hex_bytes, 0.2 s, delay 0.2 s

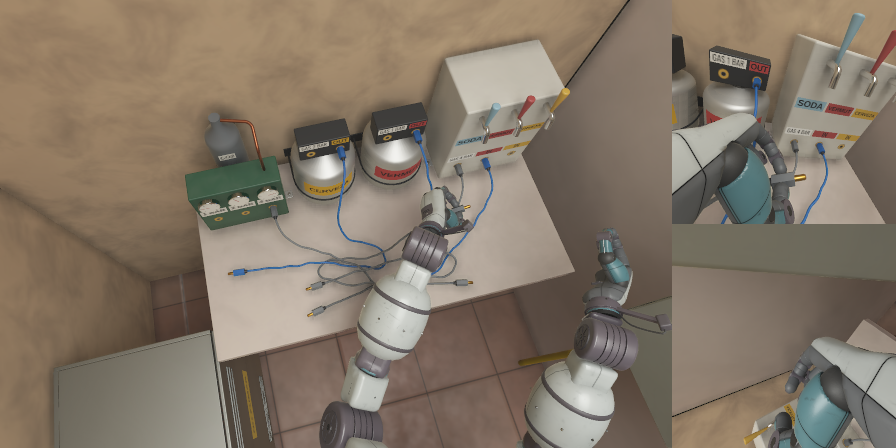R 575 885 338, -10 -25 96, 63 73 26, 17, tips 24 32 133, 25 85 136, 9 54 93. L 318 1078 462, 69 70 19, 35 -9 -93, 2, tips 22 -41 133, 29 -71 135, 9 -55 79. Base. Camera 1243, 0 93 37, 100 0 0

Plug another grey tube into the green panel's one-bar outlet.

800800800800800800DB680080080080080080080080080070676661B89A82C6E8FFF800800800800800800800800800800800800
